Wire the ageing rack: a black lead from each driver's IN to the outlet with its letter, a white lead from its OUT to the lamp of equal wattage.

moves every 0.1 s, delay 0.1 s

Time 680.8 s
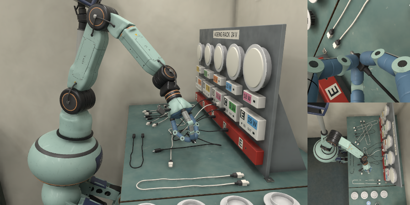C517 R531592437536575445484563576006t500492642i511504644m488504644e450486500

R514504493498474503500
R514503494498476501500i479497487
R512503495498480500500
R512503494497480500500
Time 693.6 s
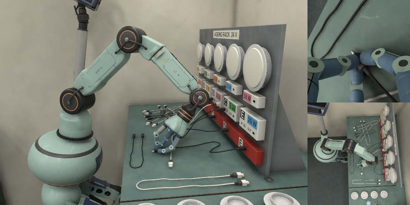C517 R501611457435574483572567519007t500492642i512504644m488504644e479508491

R500502500t500506497i482494490m518494490
R500503500m518495490
R500503500
R500504500
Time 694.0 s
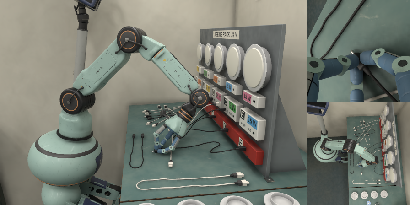C517 R501612457435574483572567519006t500492642i512504644m488503644e479508491

hold
R499504500i482495489
hold
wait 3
R499502500
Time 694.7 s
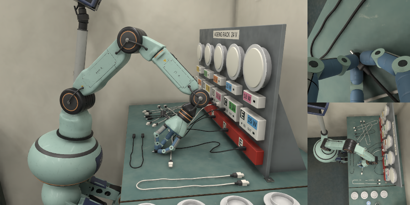C517 R501612457435574483572567519006t500492642i512504644m488503644e479509491

R499498500i481496489m519496489
R500493500
R500488500t500505498
R502485500t500504498
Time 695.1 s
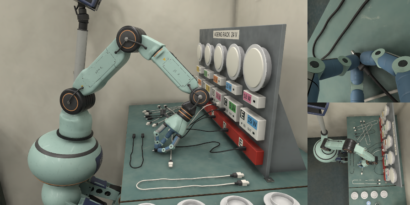C517 R501609457435574483572567519005t500493642i512504644m488504644e478507491

R503484501
R504484501m520496489
R504485501
R503489500i480496489
